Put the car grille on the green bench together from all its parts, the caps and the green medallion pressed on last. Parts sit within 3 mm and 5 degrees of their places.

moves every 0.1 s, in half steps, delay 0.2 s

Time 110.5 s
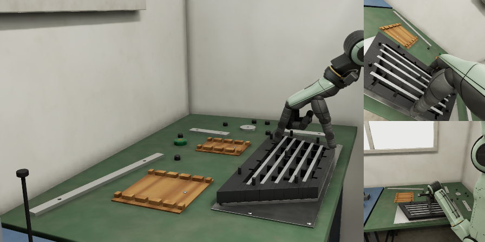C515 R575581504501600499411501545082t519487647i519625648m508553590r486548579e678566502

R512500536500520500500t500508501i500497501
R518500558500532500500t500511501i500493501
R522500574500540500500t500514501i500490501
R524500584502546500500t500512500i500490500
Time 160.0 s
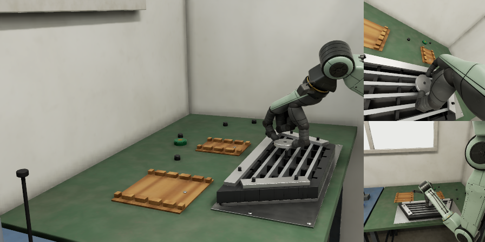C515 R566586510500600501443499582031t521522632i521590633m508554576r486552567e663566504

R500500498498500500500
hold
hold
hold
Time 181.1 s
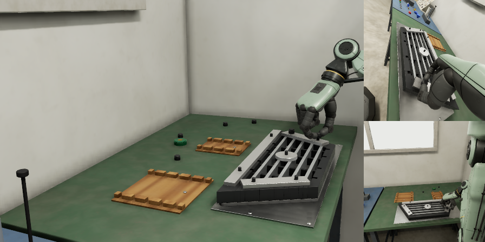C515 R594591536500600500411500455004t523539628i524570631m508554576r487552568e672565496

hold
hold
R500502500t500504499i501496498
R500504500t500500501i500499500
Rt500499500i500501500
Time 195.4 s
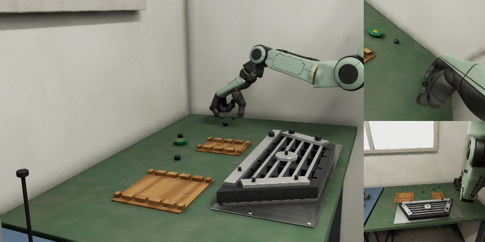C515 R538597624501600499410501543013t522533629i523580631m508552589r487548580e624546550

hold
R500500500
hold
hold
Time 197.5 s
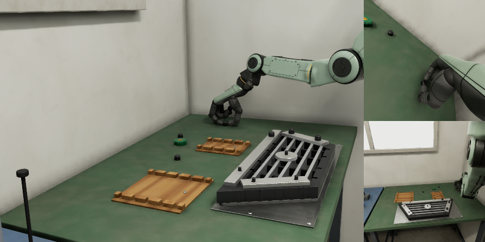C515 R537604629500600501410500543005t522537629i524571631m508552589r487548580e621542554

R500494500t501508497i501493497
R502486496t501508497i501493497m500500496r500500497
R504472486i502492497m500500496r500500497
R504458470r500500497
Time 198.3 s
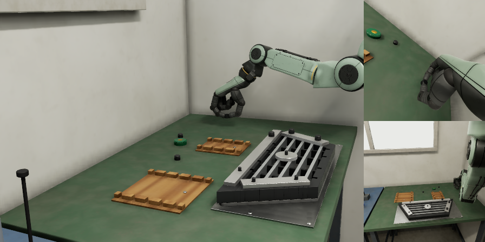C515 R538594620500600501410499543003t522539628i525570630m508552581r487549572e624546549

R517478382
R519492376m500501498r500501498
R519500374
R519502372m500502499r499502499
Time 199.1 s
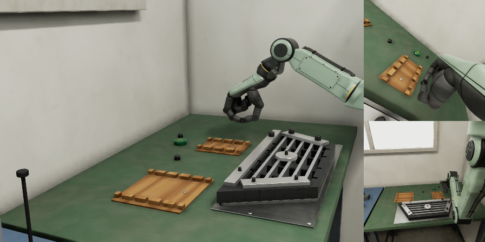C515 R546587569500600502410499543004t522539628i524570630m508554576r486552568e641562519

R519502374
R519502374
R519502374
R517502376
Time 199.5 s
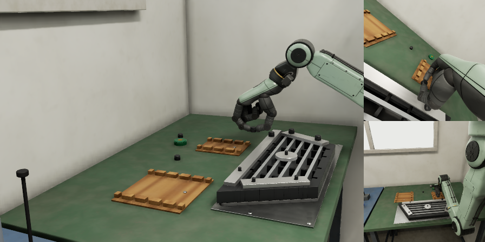C515 R550587541500600501410499543004t522539628i524570630m508555576r486552568e652565508

R517502380
R517502382
R517502384
R517504384
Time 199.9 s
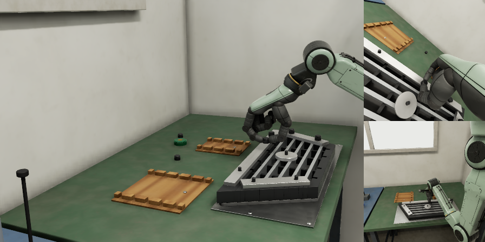C515 R554587514500600502410499543004t522539628i524570630m508555576r486552568e661566504

R517502384
R517500382
R515502384
R513506398
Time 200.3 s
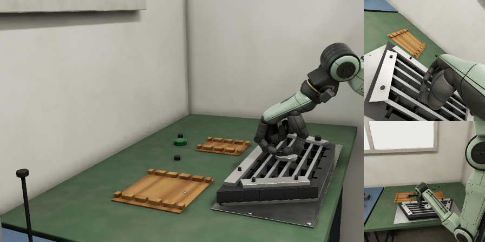C515 R558587489500600501410499543004t522539628i524570630m508555576r486552568e662566503

R512508418
R508508448
R504506474
hold
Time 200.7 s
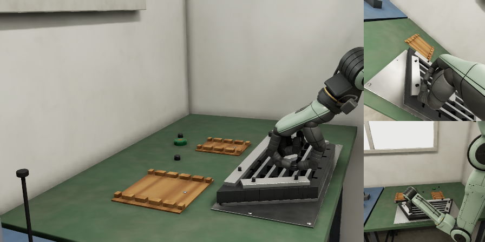C515 R561588468500600501410499543004t522539628i524570630m508555576r486552568e658565500

R500500498t501505498i501494497r500500499
Rt501503499i501496498
hold
Rm500499500r500500501
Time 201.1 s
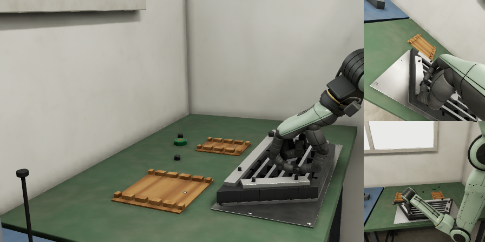C515 R561589467500600501410500543004t522538628i524570630m508555576r486552567e657565499

hold
hold
R500502502
R498506502498500502500
R498508500
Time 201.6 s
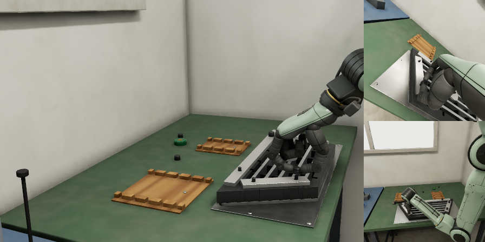C515 R561589467500600501410500543005t523538629i525570630m508554576r486552568e657565499

R500508500500500500500
R500506500
R500506500
R500508500
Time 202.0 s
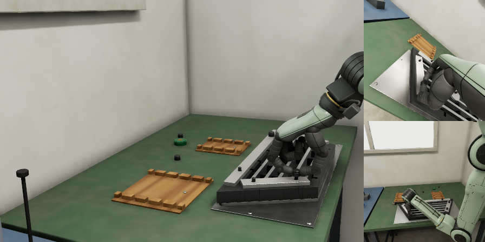C515 R561590467500600500410500543005t523538629i525570630m508554576r486552568e658565500

R502508500t500505499
Ri501495498
Rt501506498i501494497r500500499
R500500500
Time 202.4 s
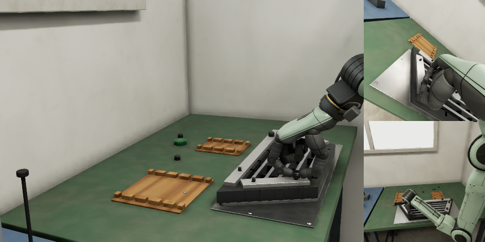C515 R561591467500600500410500543005t522538629i525570630m508554576r486552568e658565500

hold
Rt501505498i501496498
R500502500t500502499i500499499
R500504500t500499500i500501500
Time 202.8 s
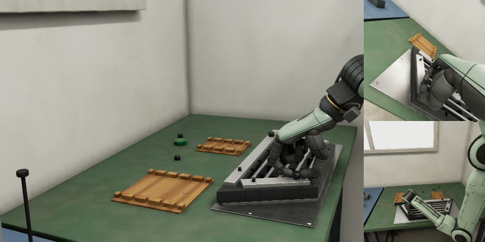C515 R561591467500600500410500543005t522538629i525570630m508554576r486552567e658566500

hold
Rt500499500i500501500
Rt500499500
Rt500496500i500503500
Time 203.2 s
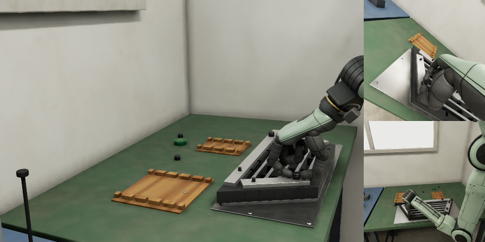C515 R561592467500600500410500543006t522537629i524571631m508554576r486552567e658566500

R500490500t500494500i499508500m500499504r500499504
R498480502t500496500i499507500m500499508r501497507
R486480506t500499500i499504500m500498509r501497509
R476486508t500503500m500500507r501498508
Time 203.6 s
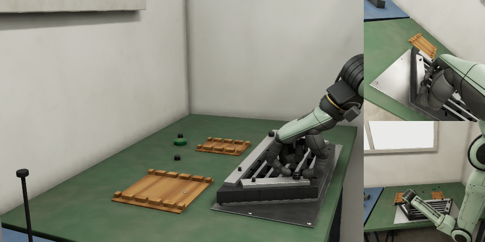C515 R561590467500600500410500543013t522532629i524577631m508553578r486551569e658566500

R480500506m500500506
R488516504r500500503
R496520502
R500526502
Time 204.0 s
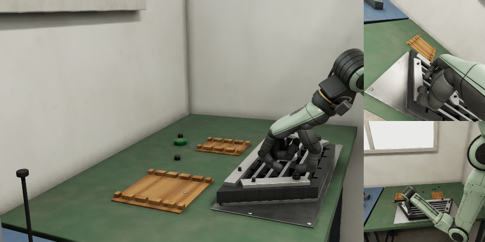C515 R557589468500600500410500543012t522534628i523579630m508552588r487548578e655565499

R500530502r500500501
R498532502
Rt501498504
Rt502497505
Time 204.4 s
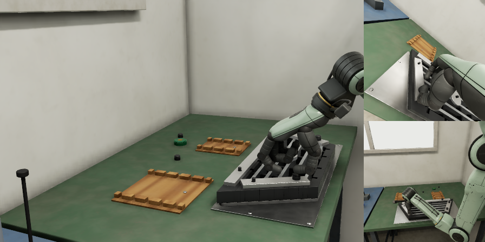C515 R557590468500600499410500543010t521536625i523579630m508552589r487548579e655565499

Rt502496506
Rt502495507
hold
R496522504t502494508
R496514506t502493508
R494504510t502492509
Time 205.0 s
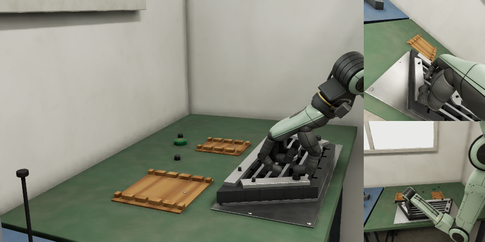C515 R557590468500600499410500543010t522536625i523579630m508552589r487548580e655565499

R490492520
R480488542
R468488566
R458488588t498503497
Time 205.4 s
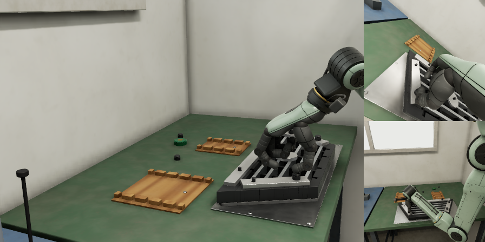C515 R555588471500600500410501543017t525529634i523579630m508552589r487548580e654565498

R451494604t498505495
R447500610t499505495
R445500608
R445498608
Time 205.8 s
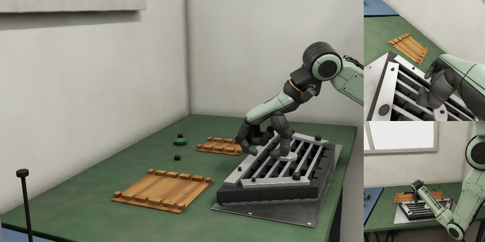C515 R545586491500600499410501543015t522532631i523579630m508552589r487548580e651565500

R447500610
R447500610t500500499
R445500610
R445500610
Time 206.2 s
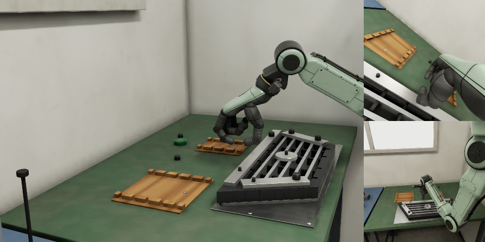C515 R534586515500600499410501543013t523533629i523579630m508552589r487548580e643563504

R445498610
R445498610
R445498610
R445500610
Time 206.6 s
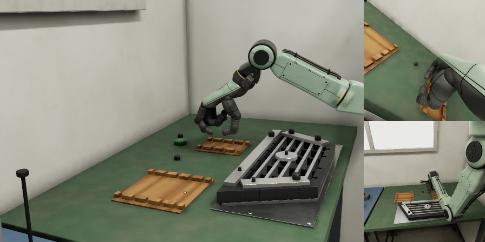C515 R522586540500600499410501543013t522533628i523579630m508552589r487548580e631560511

R445500608
R445498608m500500501
R447500608
R450506600
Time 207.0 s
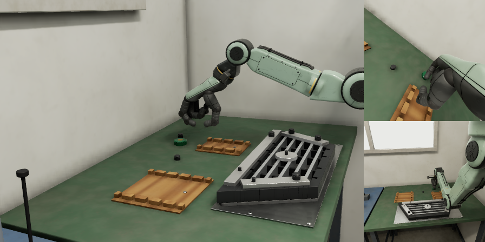C515 R510586564500600499410501543013t522533628i523579630m508552589r487548580e617552522

R454514588
R460526574
R468538560
R476540544
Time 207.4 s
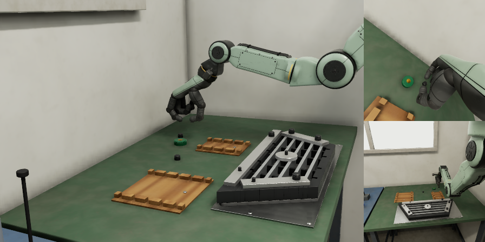C515 R500589586500600499410501543013t522533628i523579631m508552590r487548580e605541535

R484534528
R490524514
hold
R498502498
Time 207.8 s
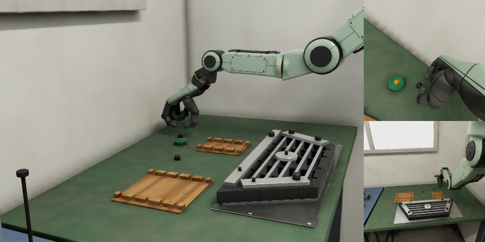C515 R495597595500600499410500543013t522533628i523579631m508552590r487548580e599532543

hold
hold
hold
hold
hold
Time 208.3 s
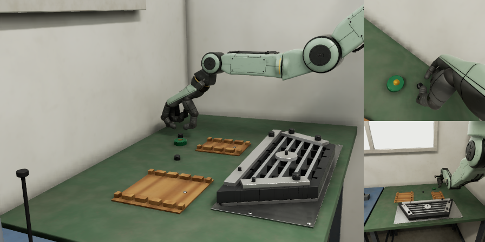C515 R495597595499600500410500543013t522533628i523579631m508552590r487548580e598531543

R500512498
R500524498
R500526500
R500522500
R500518500
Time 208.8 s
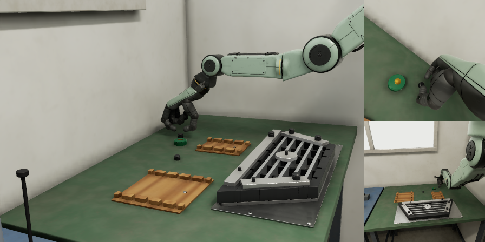C515 R495600595500600500410500543013t522533628i523579631m508552590r487548580e598531543

R500512500t500501500i500498500
R500506500t500505500i501495500
R500504500
Ri501495500
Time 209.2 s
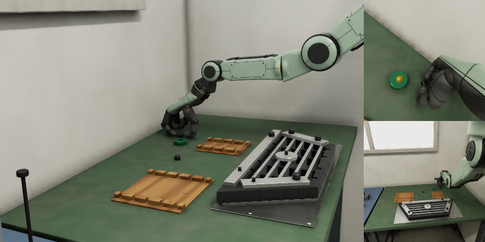C515 R495604595500600500410500543012t522533628i523579631m508552590r487548580e597530543

Ri500495500
Rt500501500i500495500
Rt500498499i500499499
Rt500502498i500497498m500500497r500500498
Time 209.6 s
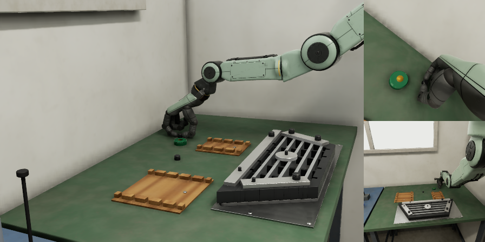C515 R495605595499600500410500543005t523538629i524573631m508552590r487548580e597529544

Rt501506497i501495497m500499496r500500496
Rt501508497i501494497
R500494500t501508498i502493497m500500496r500500496
R502488498i501492497m500500496r500500497
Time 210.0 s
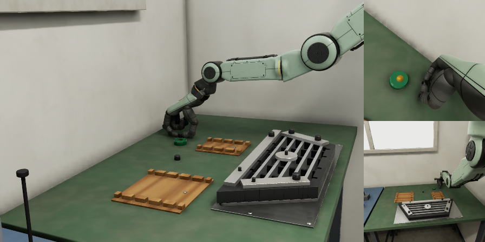C515 R495605595500600500410500543003t523538627i524571630m508552587r487549577e597529543

R506480486m500500496r500500497
R510476468t500508497m500500496r500500497
R518480448i502491496m500500496r500501497
R522484436
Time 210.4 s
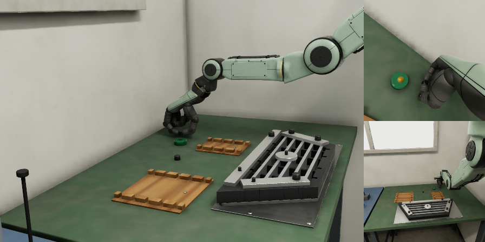C515 R496601593499600500410499543003t523539628i524570630m508551582r487549573e598532542

R526486422t501508497m500501497r500501497
R532486406
R535488392
R537488386m500501498r499501498
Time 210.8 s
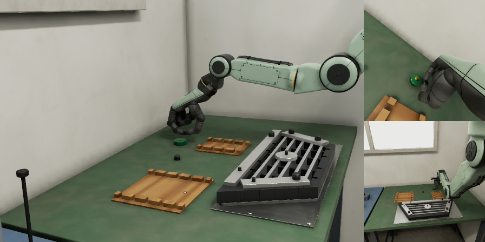C515 R501597577499600500410499543003t522539628i525570631m508552578r487550570e606543533

R539488384
R539488384
R537488384
R537490384
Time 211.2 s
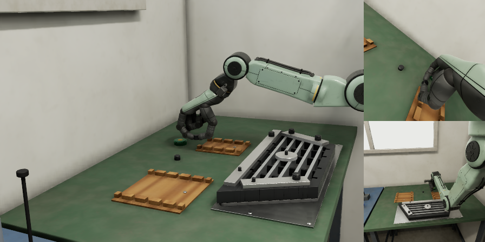C515 R509594552499600501410499543003t522539628i525570631m508553576r486551568e618553519

R537490382
R537488382
R537488382
R537488384
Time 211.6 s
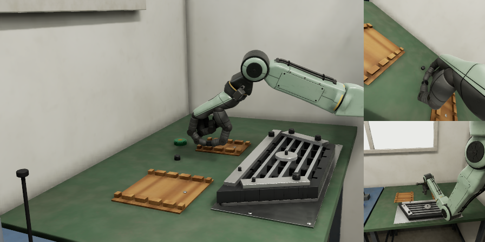C515 R517592527499600501410499543003t522539628i525570631m508553576r486551567e628559509

R537488384
R537488384
R535490392
R530496408
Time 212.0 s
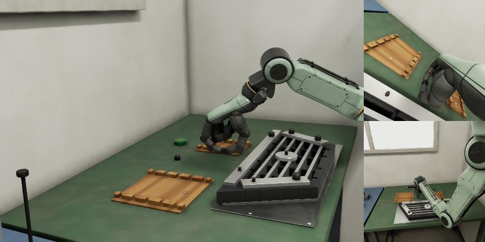C515 R526589501499600501410499543003t522539628i525570631m508553576r486551567e635561502

R522500432
R512502460
R504504482
R500502492
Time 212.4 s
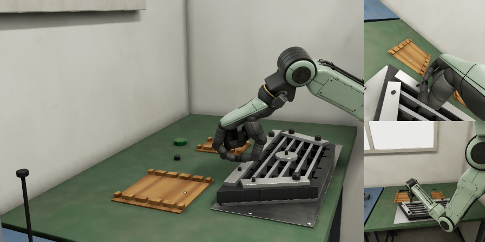C515 R531588484499600501410499543003t522539628i525570631m508553576r486551567e638562497

R500500498
hold
hold
hold
hold
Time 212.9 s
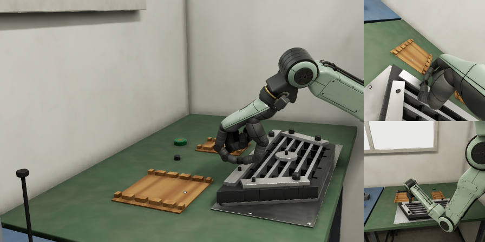C515 R532588482500600500410500543003t522539628i525570631m508553576r486551567e638562496

hold
R498504498
R496510498500498498500
R498510498
R500508500
R502506500
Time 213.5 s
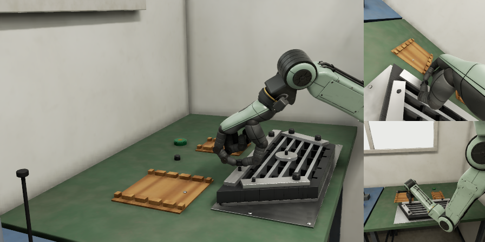C515 R531589482501600500409500542003t522539628i525570631m508553576r486551567e638562496

R500506500t502508497m500501500r500501500
R500506500
R500506500
hold
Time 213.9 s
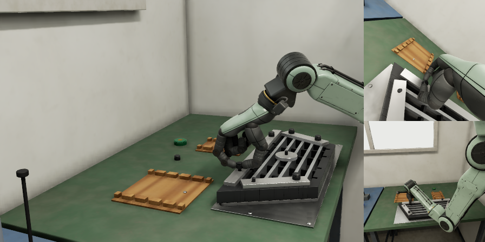C515 R531591482501600500409501542004t522539628i525570631m508554576r486551567e638562496

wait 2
R500502500t501504499i500496498
R500504500t500499500i500499500
Ri500501500
hold
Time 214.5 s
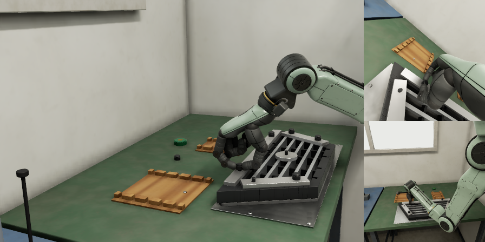C515 R531592482501600500409500542004t523539628i525570631m508554576r486552567e638562496

Rt500499500i500501500
Ri500501500
R500490500t500494501i500505499m500500501r500500501
R498480500t500494500i499509499m500499506r500498505
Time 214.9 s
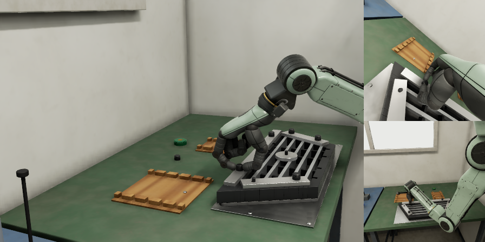C515 R531592482501600500409500542006t523537628i525572631m508554576r486552567e638562496

R488478506t500496500i499506500m500499507r501497508
R480484510t500501499m500500507r501497508
R482500510t499503500m500500507r500499506
R488514506m500499506r500500504
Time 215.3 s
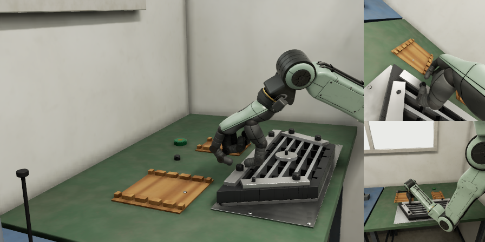C515 R530589482500600500409500542015t523531629i524579630m508553580r486550572e637562496

R494520504m500499505r500500503
R500524502t500500501
R500528502
R498530502
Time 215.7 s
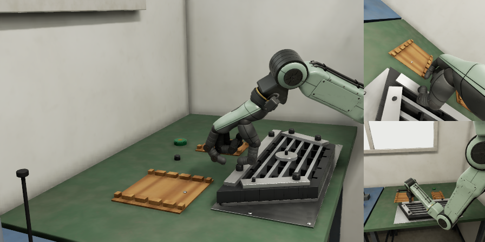C515 R527589484500600500409501542013t522534627i524579631m508552588r487548578e634561496

R496530504t501499503
hold
hold
R496522504t501498505
R494514504
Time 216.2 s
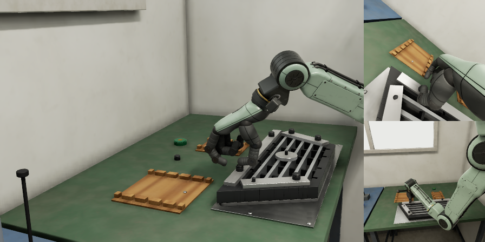C515 R528590483500600499409501542011t522535626i524579631m508552589r487548579e635561496

R490504510t501498506
R486494520t501498505
R476494540
R464498560
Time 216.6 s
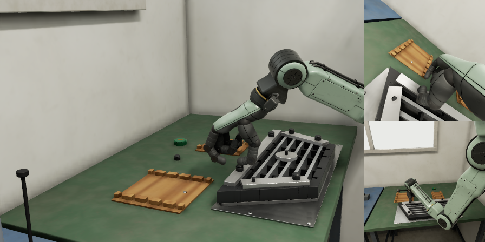C515 R527589484501600499409501542013t523533629i524579631m508552589r487548579e634561496

R450504580t500501499
R440512594t499501497
R436520600
R435522602
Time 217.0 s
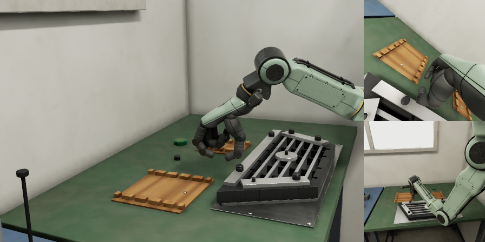C515 R519589497501600500409501542014t523532632i524579631m508552589r487548579e629559499

R435522602t500500499
R436520600
R442518592
R450516580
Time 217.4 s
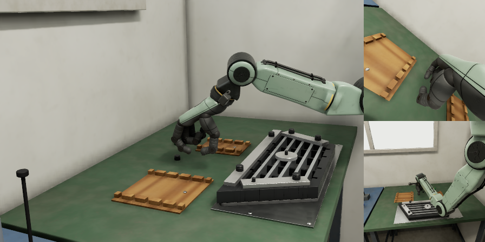C515 R505594519502600499409502542013t522533629i524579631m508552589r487548579e618554506

R464512558
R478506534
R490502514
R498500504
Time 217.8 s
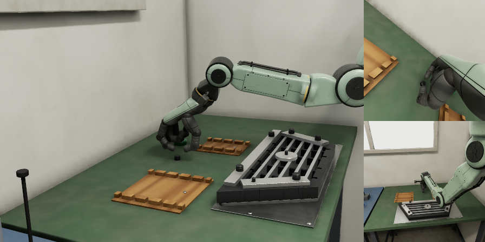C515 R495597537501600499409502542013t522533629i524579631m508552589r487548579e608548514

hold
hold
hold
hold
